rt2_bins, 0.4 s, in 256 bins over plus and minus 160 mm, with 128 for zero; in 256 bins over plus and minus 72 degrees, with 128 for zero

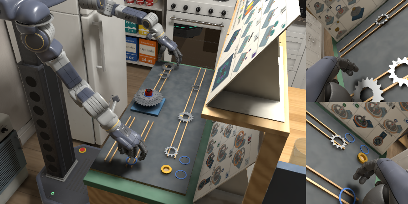R 484 -339 57, 1 1 -100, 100 1 1, 57, tips 15 11 124, 24 83 125, 6 83 125, -10 40 66, -21 39 60. L 433 362 56, 1 0 -100, -100 0 -1, 92, tips 15 7 124, 24 -100 125, 7 -100 125, -9 -40 66, -21 -39 59. Base. Camera 780 -1077 899, -23 76 -61, 95 30 3

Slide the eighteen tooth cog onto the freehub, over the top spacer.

0 128 127 128 128 128 128 103 128 128 128 128 128 128 128 128 128 128 128 128 128 128 128 128 128 128 128 128 128 12 128 128 128 128 128 128 128 128 128 128 128 128 128 128 128 128 128 128
